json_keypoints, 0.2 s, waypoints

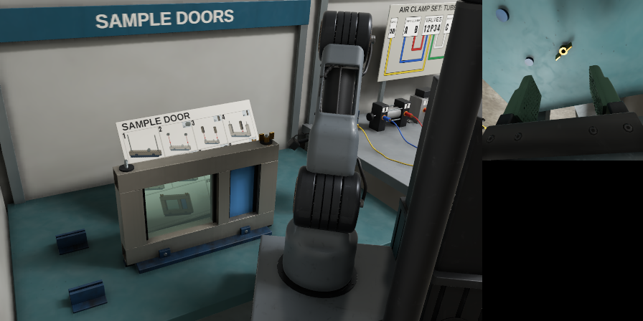R 21 -420 880, 0 1 -100, 47 -89 0, 64. Base. Camera 151 709 1453, 9 -89 -44, -99 -11 3
{"arm": {"points": [21.2, -421.0, 999.8, 1.9, -383.4, 880.0, 40.9, -457.5, 879.7]}, "base": [0.0, 0.0, 0.000]}

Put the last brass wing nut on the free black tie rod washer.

{"arm": {"points": [18.5, -421.0, 977.9, -9.3, -390.4, 857.8, 47.0, -452.3, 858.1]}, "base": [0.1, 0.0, 0.000]}
